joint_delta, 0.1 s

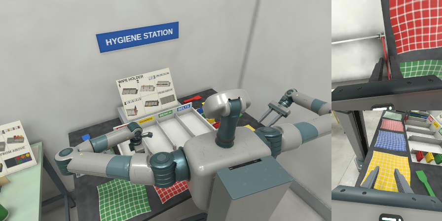R joints 70 93 -82 89 -41 93 -108, 377 -533 122, -13 76 -64, 99 17 0, 54. L joints 78 66 -89 137 -100 87 -8, 411 310 31, 0 0 -100, -98 -18 0, 24. Torso joints 665. Base. Camera -376 334 982, 78 -20 -60, -28 -96 -4

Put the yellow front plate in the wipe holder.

L504500502501505503501500 B500500500
